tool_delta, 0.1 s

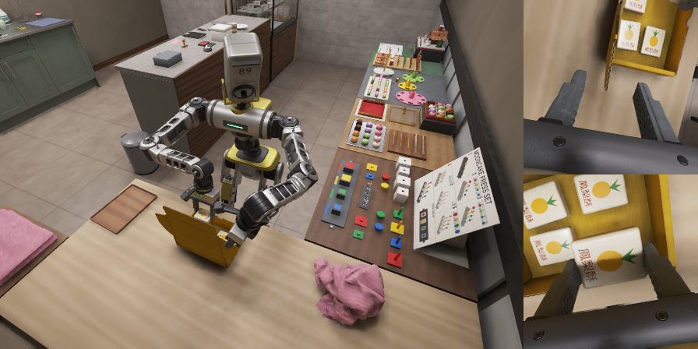R -224 821 637, -9 98 -19, -91 0 41, 63. L -87 694 448, -38 91 17, 41 1 91, 50. Base. Camera 1780, 0 69 72, 100 0 0

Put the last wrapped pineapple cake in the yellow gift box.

R499500531500500500497 L500500500 B500500500
